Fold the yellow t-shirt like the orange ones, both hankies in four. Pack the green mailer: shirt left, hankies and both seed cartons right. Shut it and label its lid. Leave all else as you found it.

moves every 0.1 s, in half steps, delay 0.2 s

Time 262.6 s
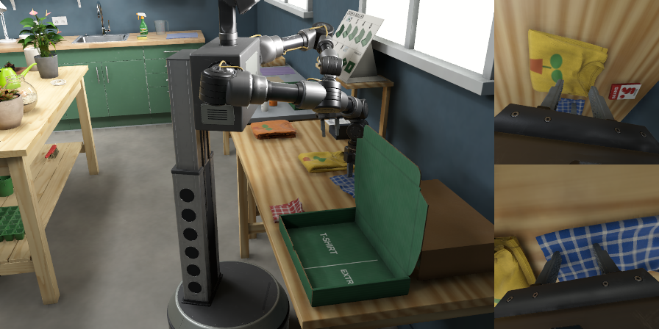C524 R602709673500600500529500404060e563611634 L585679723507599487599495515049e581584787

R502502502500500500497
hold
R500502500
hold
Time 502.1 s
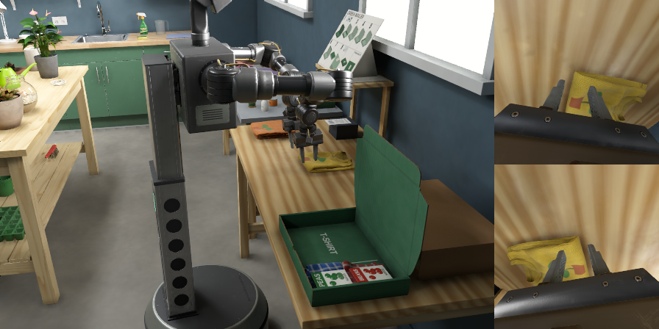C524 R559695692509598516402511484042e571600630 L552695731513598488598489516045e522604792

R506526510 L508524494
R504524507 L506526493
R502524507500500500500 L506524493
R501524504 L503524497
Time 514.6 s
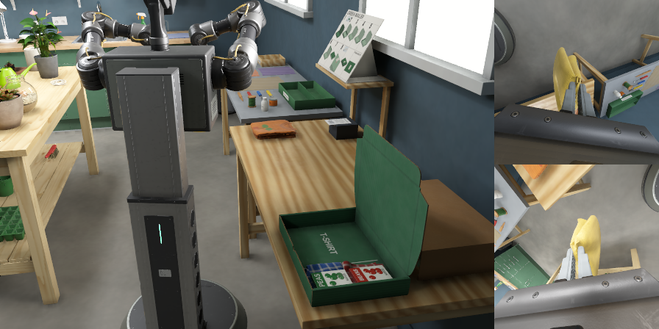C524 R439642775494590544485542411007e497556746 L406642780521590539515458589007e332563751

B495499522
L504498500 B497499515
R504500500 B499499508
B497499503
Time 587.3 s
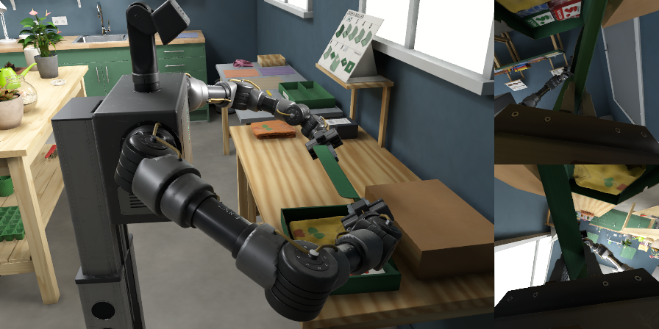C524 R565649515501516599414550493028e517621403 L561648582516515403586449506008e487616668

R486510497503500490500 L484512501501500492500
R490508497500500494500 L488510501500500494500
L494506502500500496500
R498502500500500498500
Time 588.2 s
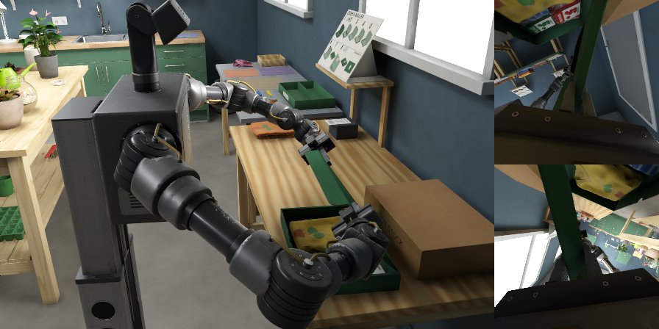C524 R561652515502515599419558493028e514623401 L557650582517515403581442506008e483617670

R484512497501500490500 L484514501501500490500
R480516497501500486500 L482518501501500486500
R478520497501500484500 L478522501501502484500
R476524496501500482500 L476524502501500484500
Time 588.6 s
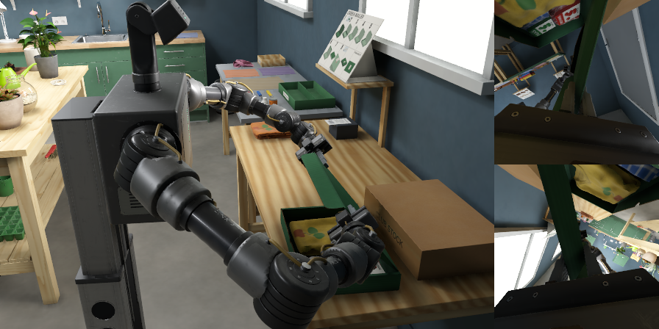C524 R558655515503514599423563494028e513624400 L554653582518514403577436505008e481619671

R478524499503500482500 L478524503501500484500
R478524499501500484500 L478526503501500482500
R480526497501500484500 L478526503501500482500e488502505
R480526497501500482500 L480526501501500484500
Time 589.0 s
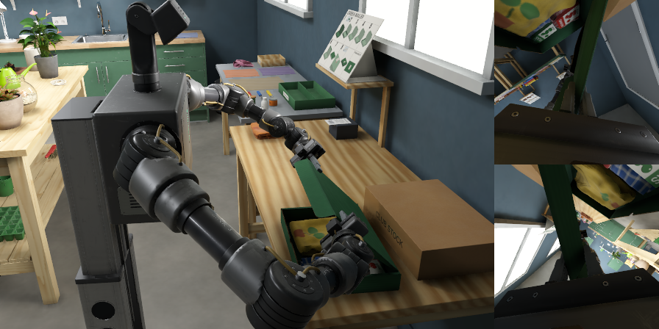C524 R553660515505512599431573494028e510627399 L549658581519512403568427505008e478621672

R480526497501500482500 L480526501501500484500
R482526497501500482500 L480528501501500482500
R482526497503500484500 L480528501501500482500
R484528497501500484500 L482528501501500484500
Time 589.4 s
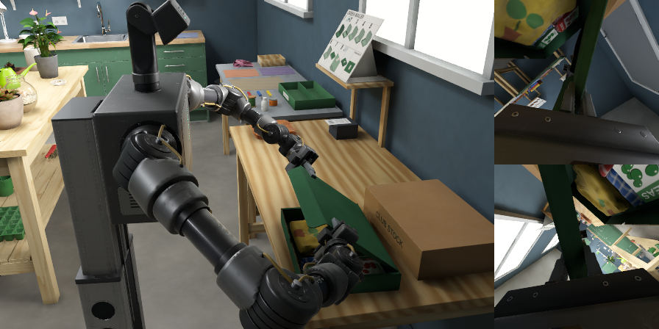C524 R549665514506511599441581495028e507630398 L545663581521510403559419504008e476622673

R484528497501500482500 L482528503501500484500
R484528497501500482500 L484530503501500482500
R486530497501500484500 L484530503501500482500
R488530497501500484500e496512504 L486530501501500484500
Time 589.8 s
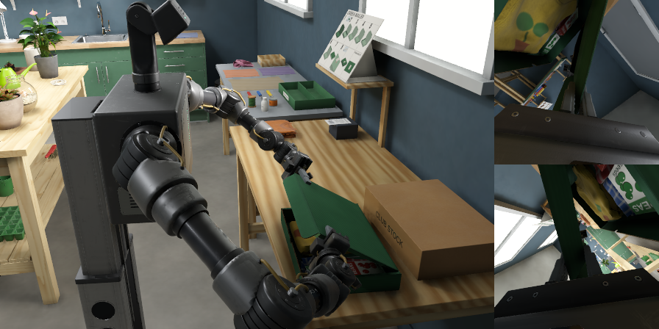C524 R546671514508509599451587496028e505634398 L542669581522509403549413503008e474625672

R488530497501500482500e498512506 L486532501501500484500
R488530497501500482500 L486532501501500482500
R490530497501500484500 L488530501501500482500
R492526497501500486500 L490526501501500486500
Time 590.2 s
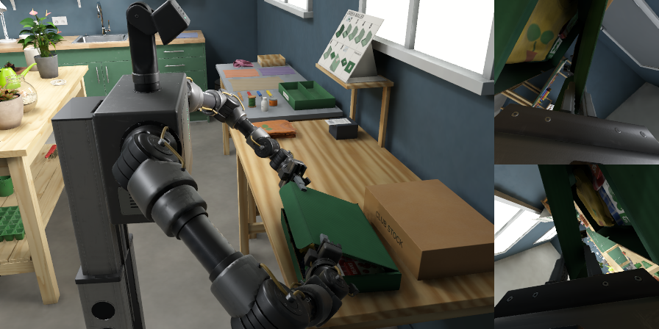C524 R543677514508507599463593497028e504637399 L539675581523507403537407502008e473628671

R492522497501500488500 L492524501501500488500
R494516498501500490500 L494518504501500490500
R496512500500500494500 L496512504500500494500
R498506498500500496500 L498508502500500496500
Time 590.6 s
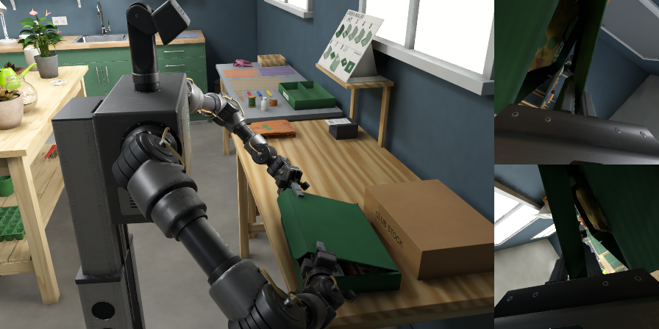C524 R541682514509505599471596497028e503640401 L537679581523505403529404502008e473631670

hold
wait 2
R500498496
R500496494500500500504
R503496488
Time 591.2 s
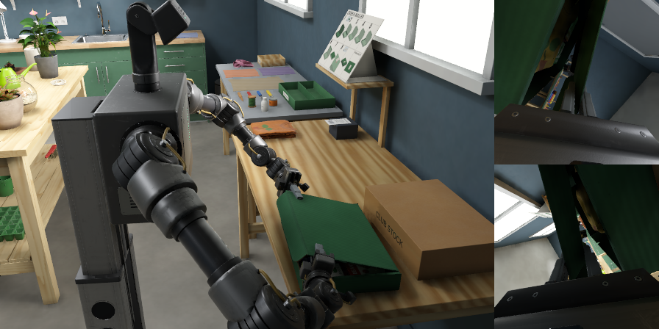C524 R541683514509505599473596498028e503641401 L537680581523505403527404502008e473631670

R503494484 L500500504
R503494482
R502496476
R504498470
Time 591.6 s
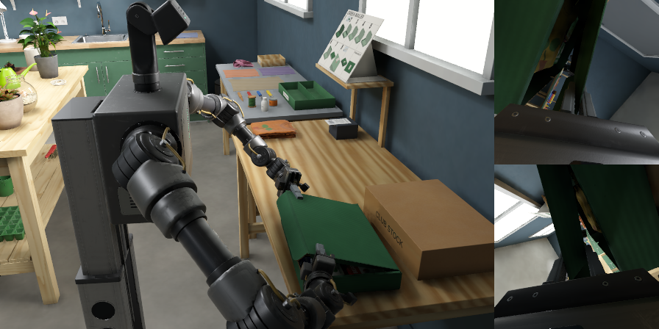C524 R541682512509506599473596497034e502640400 L537680580524504403527404502008e473632670

R504498464502502500497
R507498460
R507498456
R507498452500502498497
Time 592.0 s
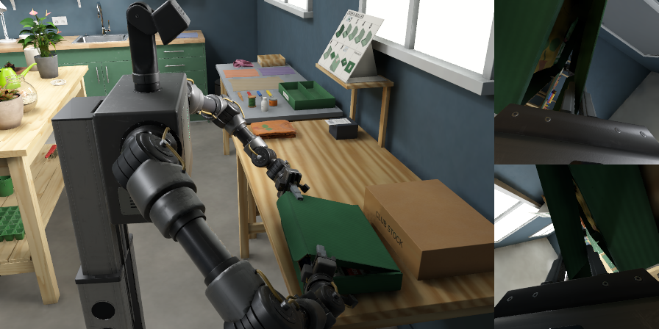C524 R541682509508506599472596497037e501639398 L537680578523504403528404503009e474632669

R507498448502502498500
R507498450
R507498452502502498497
R507498452
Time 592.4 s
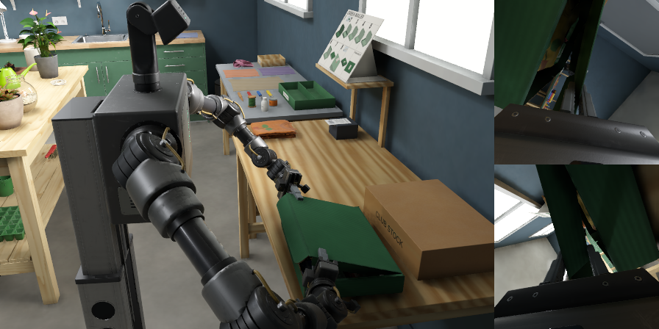C524 R542682504508506599472596497041e500637396 L537680578523504403527404503009e474632669

R507498458502502498497
R507498462
R504498472
hold
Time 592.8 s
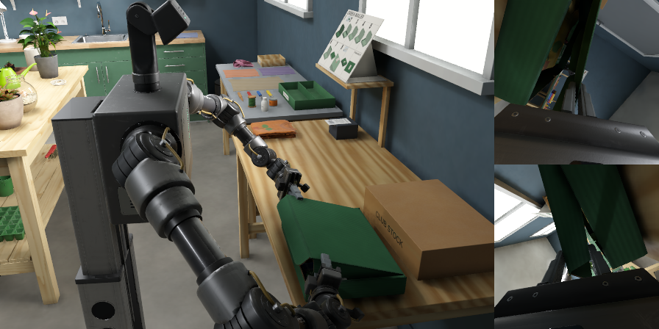C524 R542682497508506599472596497045e498635393 L537680579523504403527404502007e473632670

hold
R505498488502502500506 L499504512502500500497
hold
hold
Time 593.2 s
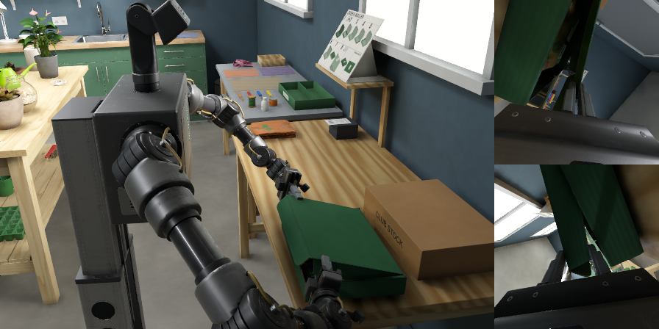C524 R542682496508505600472596497045e497635392 L537680579523504403527404502006e473632669

L499504512502500502506
hold
hold
R495490488494504500500
R487482487486506499500
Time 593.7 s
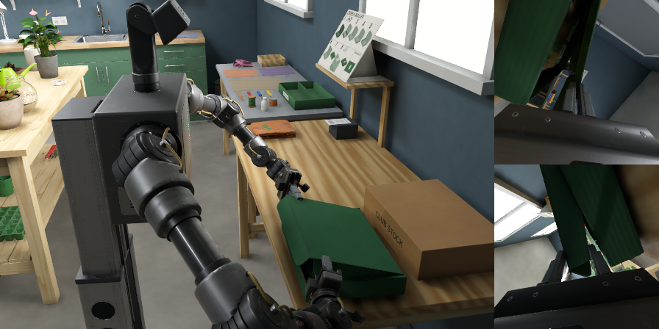C524 R542682496508505600472596498045e497635392 L537680579523504403527404502006e473632669

R477474488478510499500 L499504512502498500500
R469470490472512500500
R467468488472510500500e481440461
R469470488474508498500
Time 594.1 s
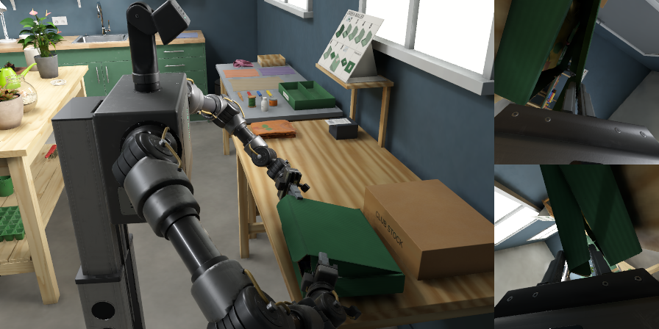C524 R539678496514515598472596489045e494628386 L537680580523504403527404503006e473632670

R474476498478506499506
R477482514482504501500
R480488535482504501500
R478492553480504501500
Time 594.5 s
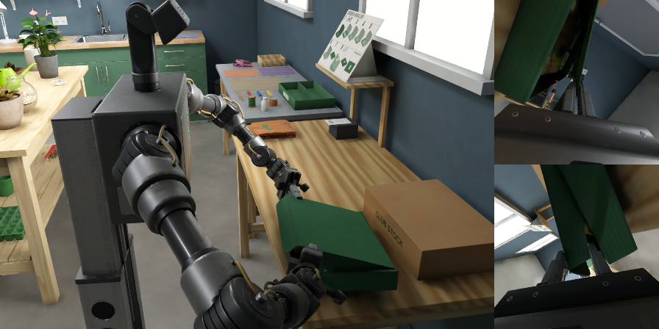C524 R533673496520529594472593477046e492621382 L536680580523504403527404503006e473632670

R480492565482504501500
R481494571482504501506
R481498571480504501500 L501500484502500502506
R486494565482506499506e566510557
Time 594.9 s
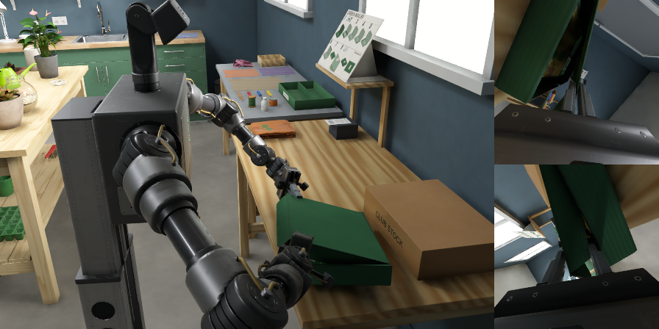C524 R530671503524538589471590469046e495622385 L537680583524504403527404502006e472631670

R486494561486506499500
R486494565488504499500 L500502496500500500500
R485494567490504501506
R487494567490506501500
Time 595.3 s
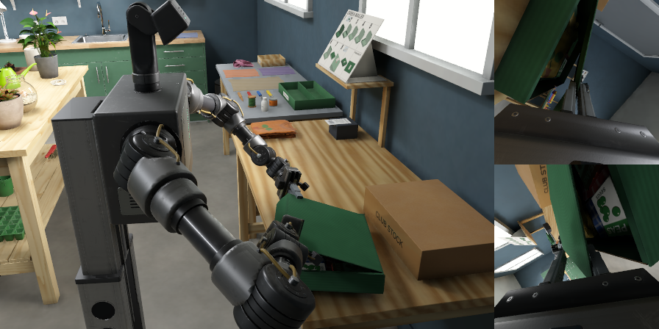C524 R526671517528551582470585457040e510625398 L537680582524505403527404502006e472631670

R489498569490506499506
R495504578488506499500 L494498474500504502506
R496508584488506499506
R502504500498500500500 L502502502502500500506
